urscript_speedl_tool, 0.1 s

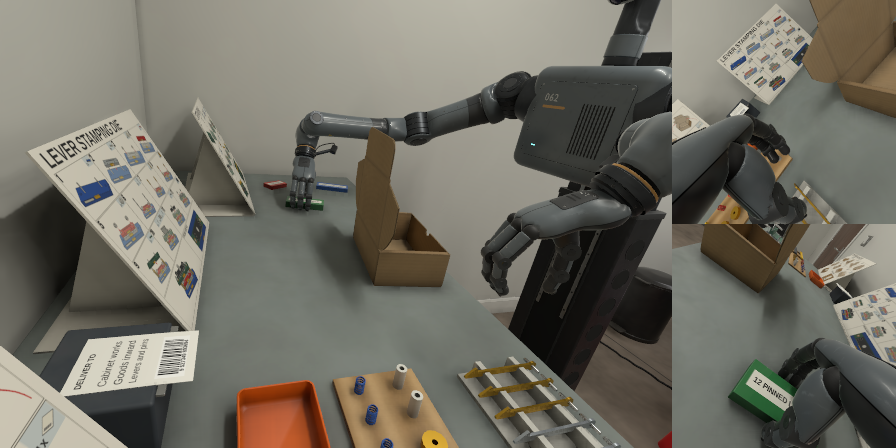R -55 352 1011, -1 100 0, 0 0 -100, 57, tips 17 10 124, 27 83 125, 6 84 125, -16 84 121. L 273 212 397, -1 100 0, 100 1 -9, 57, tips 17 -10 124, 27 -83 125, 6 -83 125, -16 -84 121. Base. Camera 369, 4 38 92, 99 -11 0

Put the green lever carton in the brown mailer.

speedl(in_tool([0.000, 0.000, 0.000, 0.00, 0.00, 0.00]), a=5) # right
rq_move(107) # right
set_thumb([-0.004, 0.014, 0.000]) # right
set_index([0.000, -0.010, 0.000]) # right
set_middle([0.000, -0.021, 0.001]) # right
set_ring([0.002, -0.014, 0.000]) # right
speedl(in_tool([0.000, 0.000, 0.000, 0.00, 0.00, 0.00]), a=5) # left
rq_move(103) # left
set_thumb([0.000, 0.000, 0.000]) # left
set_index([0.000, 0.000, 0.000]) # left
set_middle([0.000, 0.000, 0.000]) # left
set_ring([0.000, 0.000, 0.000]) # left
set_base([0.000, 0.000, 0.00])
